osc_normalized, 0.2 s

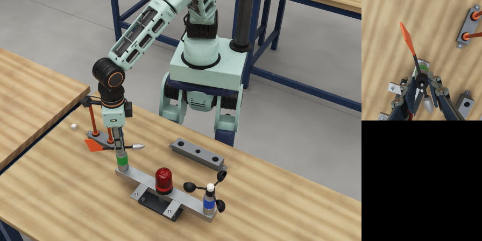R 513 -149 189, 0 0 -100, -94 -33 0, 25. Base. Camera 1316 259 1173, -68 -18 -71, -25 97 0

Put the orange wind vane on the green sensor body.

[0.000, 0.000, -0.022, 0.000, 0.000, 0.000, 0.74, 0.000, 0.000, 0.000]
